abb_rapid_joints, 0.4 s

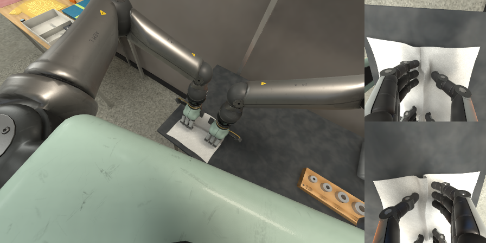R joints 91 13 -118 111 -63 -5 19, 381 -32 19, -7 1 -100, -97 24 7, 25, tips 0 -22 145, 23 21 147, 0 21 147, -23 21 147. L joints 94 21 -122 109 -62 -1 -19, 418 107 20, -9 3 -100, 97 -24 -9, 25, tips 0 21 144, 23 -21 147, 0 -21 147, -23 -21 147. Torso joints 801. Base. Camera 112 25 657, 41 17 -90, 39 -92 0
T_ROB_R: MoveAbsJ [90.8,13.4,-117.5,110.6,-62.8,-5.0,18.7], vmax, fine, tool0;
T_ROB_R: g_MoveTo 25.3;
T_ROB_R: Set_thumb [0.0,-22.0,144.6];
T_ROB_R: Set_index [23.0,21.1,146.7];
T_ROB_R: Set_middle [0.0,21.0,146.9];
T_ROB_R: Set_ring [-23.0,20.9,147.1];
T_ROB_L: MoveAbsJ [94.3,21.5,-122.1,108.8,-61.6,-0.9,-19.3], vmax, fine, tool0;
T_ROB_L: g_MoveTo 25.2;
T_ROB_L: Set_thumb [0.0,21.5,144.3];
T_ROB_L: Set_index [23.0,-21.3,147.0];
T_ROB_L: Set_middle [0.0,-21.4,146.7];
T_ROB_L: Set_ring [-23.0,-20.7,147.1];
Set_torso [801.3];
Set_base [0.0,0.0,0.0];

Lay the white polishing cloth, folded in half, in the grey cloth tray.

T_ROB_R: MoveAbsJ [90.8,13.6,-117.6,110.3,-62.6,-5.3,18.1], vmax, fine, tool0;
T_ROB_R: g_MoveTo 28.2;
T_ROB_R: Set_thumb [0.0,-24.8,145.6];
T_ROB_R: Set_index [23.0,21.2,146.6];
T_ROB_R: Set_middle [0.0,20.6,146.9];
T_ROB_R: Set_ring [-23.0,21.0,147.0];
T_ROB_L: MoveAbsJ [94.2,21.6,-122.2,108.9,-61.2,-2.4,-19.3], vmax, fine, tool0;
T_ROB_L: g_MoveTo 30.6;
T_ROB_L: Set_thumb [0.0,26.9,146.1];
T_ROB_L: Set_index [23.0,-21.4,146.1];
T_ROB_L: Set_middle [0.0,-21.5,146.7];
T_ROB_L: Set_ring [-23.0,-20.8,147.0];
Set_base [0.0,-0.2,0.0];
